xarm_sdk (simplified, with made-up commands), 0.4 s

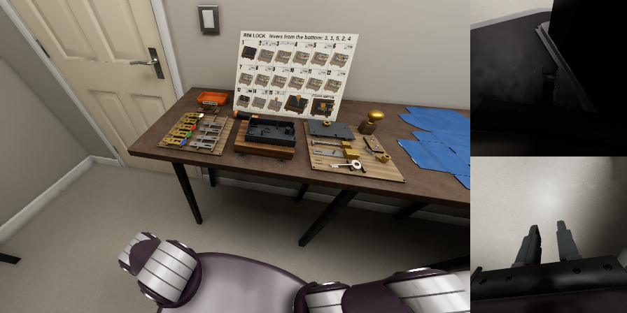R 184 -565 507, 1 -1 -100, 96 30 0, 28. L -57 -25 268, -46 -65 -60, -82 58 0, 20. Base. Camera 19 17 1246, 69 16 -70, 22 -98 0
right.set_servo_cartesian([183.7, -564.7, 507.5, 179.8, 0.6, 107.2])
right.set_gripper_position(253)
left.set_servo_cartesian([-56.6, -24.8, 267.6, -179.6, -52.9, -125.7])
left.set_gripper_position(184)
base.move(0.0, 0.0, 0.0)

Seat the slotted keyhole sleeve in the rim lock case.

right.set_servo_cartesian([183.8, -564.6, 507.4, 179.8, 0.6, 107.2])
left.set_servo_cartesian([-55.4, -24.3, 270.1, -179.6, -53.0, -125.7])
left.set_gripper_position(103)
